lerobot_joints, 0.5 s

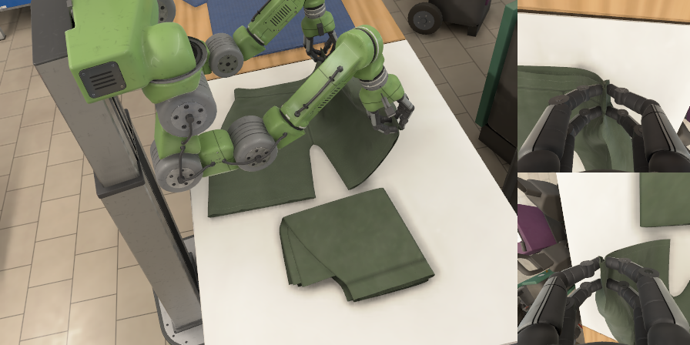R joints 1 -19 91 59 122 141 -48, 544 -218 188, 36 -6 -93, -92 14 -37, 0, tips 18 -7 144, 18 8 143, -18 9 144, -18 -7 143. L joints 2 -4 66 63 106 165 -85, 534 204 107, 11 -2 -99, 98 -15 11, 1, tips 19 9 144, 18 -8 143, -18 -8 143, -18 9 144. Torso joints 662. Base. Camera 65 -993 1064, 11 65 -75, 94 -31 -13
{"right_j1.pos": 0.7, "right_j2.pos": -19.1, "right_j3.pos": 91.3, "right_j4.pos": 58.6, "right_j5.pos": 122.1, "right_j6.pos": 140.6, "right_j7.pos": -48.4, "right_grip.pos": 0, "right_thumb_x.pos": 18.1, "right_thumb_y.pos": -7.1, "right_thumb_z.pos": 143.8, "right_index_x.pos": 18.4, "right_index_y.pos": 8.4, "right_index_z.pos": 143.1, "right_middle_x.pos": -18.4, "right_middle_y.pos": 9.4, "right_middle_z.pos": 143.5, "right_ring_x.pos": -18.4, "right_ring_y.pos": -7.3, "right_ring_z.pos": 143.1, "left_j1.pos": 1.5, "left_j2.pos": -4.4, "left_j3.pos": 66.5, "left_j4.pos": 62.8, "left_j5.pos": 106.2, "left_j6.pos": 165.1, "left_j7.pos": -84.6, "left_grip.pos": 1, "left_thumb_x.pos": 18.9, "left_thumb_y.pos": 9.3, "left_thumb_z.pos": 144.4, "left_index_x.pos": 18.4, "left_index_y.pos": -8.0, "left_index_z.pos": 143.3, "left_middle_x.pos": -18.4, "left_middle_y.pos": -8.2, "left_middle_z.pos": 143.5, "left_ring_x.pos": -18.4, "left_ring_y.pos": 9.1, "left_ring_z.pos": 143.8, "t1.pos": 661.8, "forward.pos": 0.0, "left.pos": 0.0, "turn_left.pos": 0.0}

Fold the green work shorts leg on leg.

{"right_j1.pos": -3.3, "right_j2.pos": -38.3, "right_j3.pos": 91.4, "right_j4.pos": 91.4, "right_j5.pos": 109.8, "right_j6.pos": 151.3, "right_j7.pos": -56.0, "right_grip.pos": 0, "right_thumb_x.pos": 18.2, "right_thumb_y.pos": 15.9, "right_thumb_z.pos": 129.7, "right_index_x.pos": 18.4, "right_index_y.pos": -23.4, "right_index_z.pos": 122.1, "right_middle_x.pos": -18.4, "right_middle_y.pos": -24.2, "right_middle_z.pos": 121.6, "right_ring_x.pos": -18.4, "right_ring_y.pos": 24.8, "right_ring_z.pos": 121.8, "left_j1.pos": 3.6, "left_j2.pos": -24.7, "left_j3.pos": 85.6, "left_j4.pos": 65.9, "left_j5.pos": 118.2, "left_j6.pos": 153.7, "left_j7.pos": -75.7, "left_grip.pos": 0, "left_thumb_x.pos": 18.7, "left_thumb_y.pos": -14.5, "left_thumb_z.pos": 130.4, "left_index_x.pos": 18.4, "left_index_y.pos": 24.8, "left_index_z.pos": 122.2, "left_middle_x.pos": -18.4, "left_middle_y.pos": 24.9, "left_middle_z.pos": 121.5, "left_ring_x.pos": -18.4, "left_ring_y.pos": -24.9, "left_ring_z.pos": 121.6, "t1.pos": 662.4, "forward.pos": 0.1, "left.pos": 0.0, "turn_left.pos": 0.0}
